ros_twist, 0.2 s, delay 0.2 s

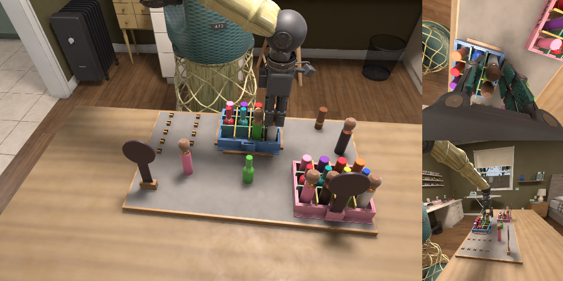R 715 71 140, 1 0 -100, 96 -27 1, 40. Camera 1295 -151 679, -69 6 -72, 13 99 -5

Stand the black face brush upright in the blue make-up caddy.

twist: {linear: {x: 0.004, y: 0.015, z: 0.116}, angular: {x: 0.00, y: 0.00, z: 0.00}}
gripper: {position: 0.040}
